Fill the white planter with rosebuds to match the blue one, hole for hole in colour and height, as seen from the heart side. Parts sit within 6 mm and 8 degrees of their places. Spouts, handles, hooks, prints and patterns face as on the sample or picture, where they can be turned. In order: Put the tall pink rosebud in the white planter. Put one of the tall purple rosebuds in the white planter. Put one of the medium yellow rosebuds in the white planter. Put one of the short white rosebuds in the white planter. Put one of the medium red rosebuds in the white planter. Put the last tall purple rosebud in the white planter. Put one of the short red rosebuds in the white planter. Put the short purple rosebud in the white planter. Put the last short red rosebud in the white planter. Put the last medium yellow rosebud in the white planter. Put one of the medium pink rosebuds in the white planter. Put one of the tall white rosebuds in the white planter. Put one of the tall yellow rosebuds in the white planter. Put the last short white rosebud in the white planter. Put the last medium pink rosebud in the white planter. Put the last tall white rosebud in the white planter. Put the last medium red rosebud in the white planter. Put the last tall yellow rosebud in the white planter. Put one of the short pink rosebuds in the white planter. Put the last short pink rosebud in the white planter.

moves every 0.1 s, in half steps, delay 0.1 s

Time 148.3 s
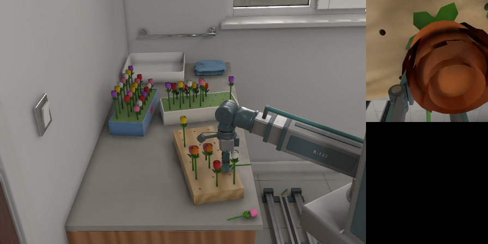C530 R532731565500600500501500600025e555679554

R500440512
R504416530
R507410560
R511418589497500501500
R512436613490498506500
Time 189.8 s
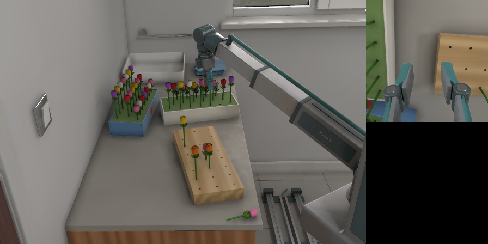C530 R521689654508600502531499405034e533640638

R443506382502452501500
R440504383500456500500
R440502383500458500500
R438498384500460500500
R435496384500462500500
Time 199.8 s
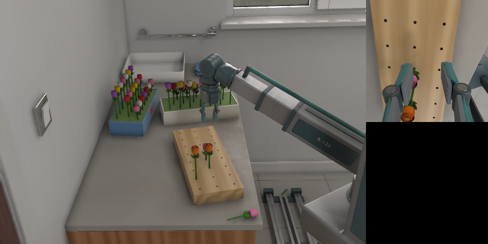C530 R518698596497600509596500529035e540650579

R483526428
R490524462
hold
hold
hold
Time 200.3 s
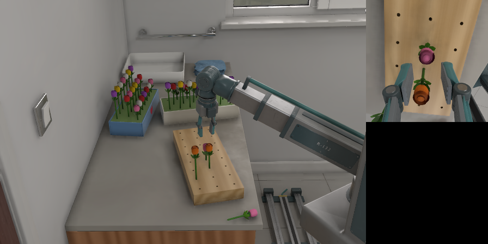C530 R515703581497600509594500534035e537655565

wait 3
B501500501
R501500498 B502499501
R501502498 B502498501
R504500498 B502498502
R505500496500502500500 B503498503
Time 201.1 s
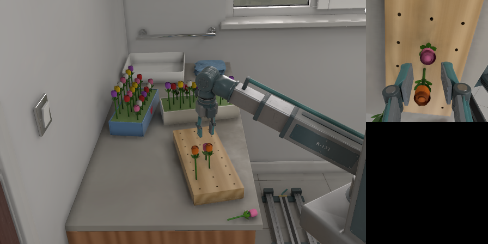C530 R514703581497600508594500534035e537655566

R503500495 B504498503
R505500496 B505498503
R505500496500502500500 B505497504
R503500495 B505496504
R506500494500502500500 B506496504
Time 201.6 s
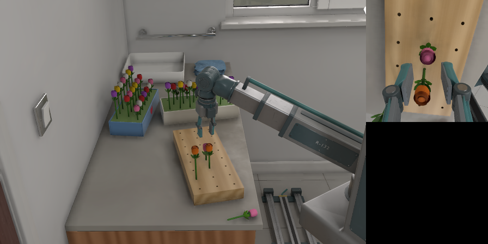C530 R514703581497600509594500534035e537655566

R506500494500502500500 B507496505
R506502494 B507496506
R508500493500504500500 B507495506
R508500491 B508494506
R508500491500504500500 B509494506
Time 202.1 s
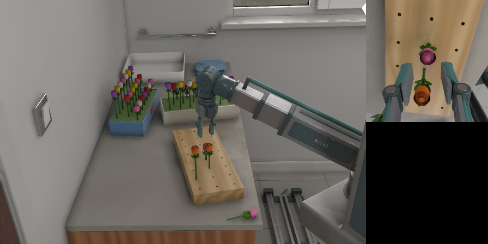C530 R514703581497600509594500535035e538655566

R507500492 B509494507
R508500491500504500500 B509494508
R509498489 B510494508
R509500489500504500500 B511493508
R509502489498504499500 B511492508
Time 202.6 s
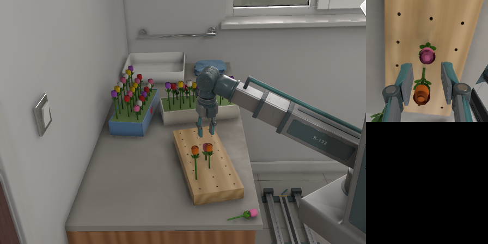C530 R514703581497600509594500535035e538655567

R511500488500504500500 B511492509
R510500487500504500500 B511492509
R505500487500506500500 B512492509
R508500486 B512491509
R508500486500506500500 B512491510
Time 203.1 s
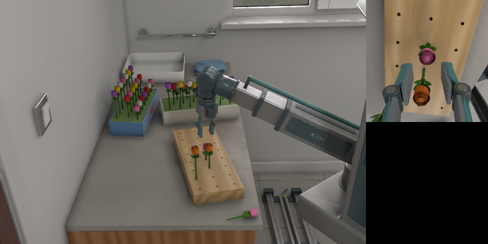C530 R514703581497600509594500535035e538655568

R511500485 B513491510
R508500486500506500500 B513490510
R508500486 B513489510
R511498485499506502500 B513490511
R507500483500506500500 B513490511
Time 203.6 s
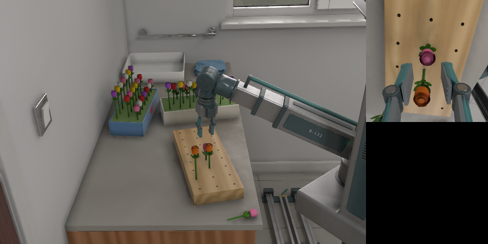C530 R515703581497600509594500534035e539655570

R506502485 B513489511
R509500484500506500500 B514489511
R509500484 B514489511
R504500484498506499500 B513488511
R507500483498506499500 B513488512
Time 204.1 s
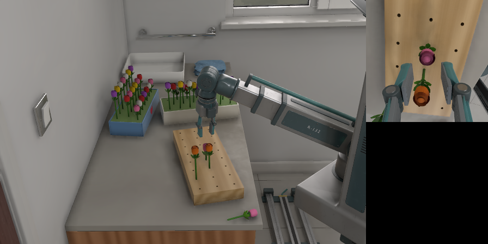C530 R514703581497600509594500534035e539655571

R509498484500506500500 B514488512
R504502484500506500500 B514488512
R505500482500506500500 B514487511
R507500483500506500500 B514487511
R505500482500506500500 B514487511
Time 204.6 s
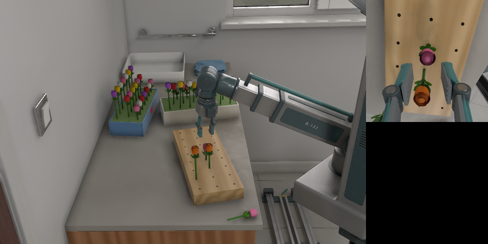C530 R514703581497600508594500534035e539656573

R503502483 B513488512
R504500484500506500500 B513488512
R504500484500506500500 B512487512
R503500486500506500500 B512487511
R504498484500506500500 B513487511
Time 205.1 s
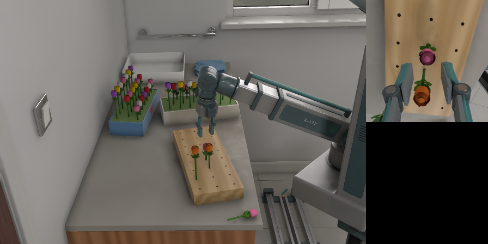C530 R514703581497600509594500534035e539656574

R501500482 B513487511
R503500483498506499500 B512487512
R504500484 B512487511
R503500483500506500500 B512487511
R499502486500506500500 B511488511
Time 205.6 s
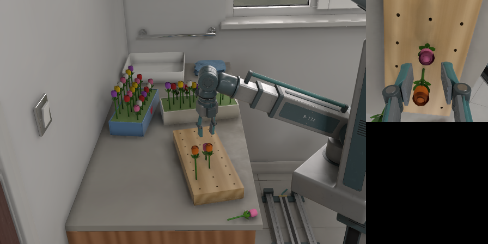C530 R515703581497600508594500534035e539656576

R499500486 B511488511
R500500484500504500500 B510488510
R499500486500504500500 B510488510
R502500488499506502500 B510488510
R499500486 B510488509
